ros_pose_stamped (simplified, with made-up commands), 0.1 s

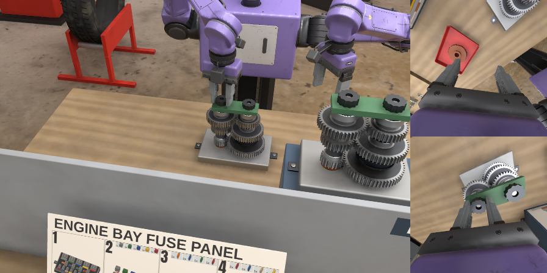R 476 -33 994, 0 0 -100, 22 98 0, 34. L 452 248 1038, 0 0 -100, -82 -57 0, 80. Base. Camera 1388 94 1662, -74 -14 -66, -18 98 -1
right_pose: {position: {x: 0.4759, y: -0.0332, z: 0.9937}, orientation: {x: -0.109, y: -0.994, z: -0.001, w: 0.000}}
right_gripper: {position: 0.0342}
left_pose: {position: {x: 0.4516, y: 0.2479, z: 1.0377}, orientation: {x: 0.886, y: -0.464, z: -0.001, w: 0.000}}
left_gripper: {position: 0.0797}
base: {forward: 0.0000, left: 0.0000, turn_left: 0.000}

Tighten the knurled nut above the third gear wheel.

right_pose: {position: {x: 0.4779, y: -0.0351, z: 0.9946}, orientation: {x: -0.330, y: -0.944, z: 0.003, w: -0.004}}
right_gripper: {position: 0.0442}
left_pose: {position: {x: 0.4524, y: 0.2473, z: 1.0372}, orientation: {x: 0.886, y: -0.464, z: -0.001, w: 0.000}}
